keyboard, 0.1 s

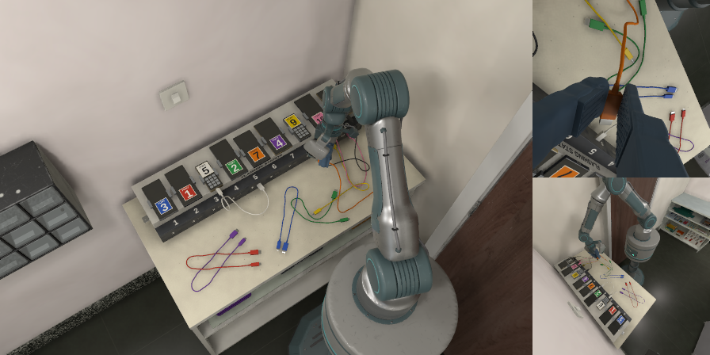R 146 1391 813, -10 95 -29, -31 -31 -90, 14. Base. Camera 2403, -3 88 48, 100 3 0

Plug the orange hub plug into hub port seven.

> a11 f18 w9 e5 x6
